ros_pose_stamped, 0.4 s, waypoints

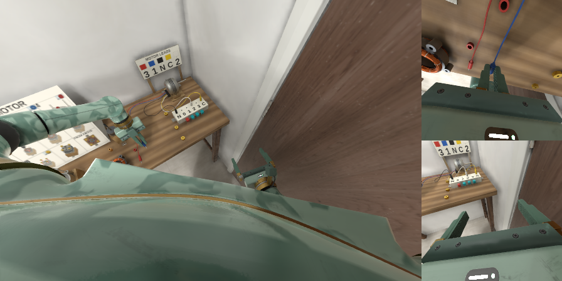R 311 -98 131, 84 42 -34, 49 -86 15, 110. L 316 398 49, -22 -27 -94, 77 -64 0, 10. Base. Camera 93 12 673, 43 9 -90, 19 -98 0
right_pose: {position: {x: 0.3113, y: -0.0978, z: 0.1307}, orientation: {x: -0.780, y: -0.251, z: -0.567, w: 0.084}}
right_gripper: {position: 0.1100}
left_pose: {position: {x: 0.3158, y: 0.3978, z: 0.0491}, orientation: {x: 0.892, y: 0.417, z: -0.160, w: 0.075}}
left_gripper: {position: 0.0103}
base: {forward: 0.0000, left: 0.0000, turn_left: 0.000}

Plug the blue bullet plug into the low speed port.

right_pose: {position: {x: 0.3113, y: -0.0980, z: 0.1307}, orientation: {x: -0.780, y: -0.251, z: -0.567, w: 0.084}}
left_pose: {position: {x: 0.3790, y: 0.3753, z: 0.1104}, orientation: {x: 0.911, y: 0.410, z: 0.034, w: -0.007}}
left_gripper: {position: 0.0003}
